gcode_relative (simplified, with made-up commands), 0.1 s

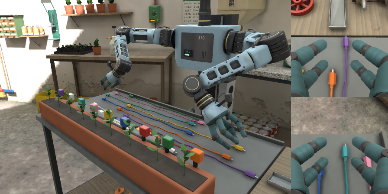R 396 -427 82, 0 -76 -65, -100 0 0, 36, tips 19 -26 131, 19 26 131, -19 27 131, -19 -27 131. L 504 420 95, 0 76 -64, 100 0 0, 36, tips 19 26 131, 19 -26 131, -19 -26 131, -19 27 131. Base. Camera 1146 689 478, -65 -68 -34, -72 70 -3

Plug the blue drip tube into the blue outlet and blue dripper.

T1 G91 G1 X3.0 Y3.4 Z-0.6 A0.0 B0.0 C-0.2 S36.5
T2 G91 G1 X-6.9 Y-21.5 Z0.8 A0.0 B0.0 C0.0 S36.0
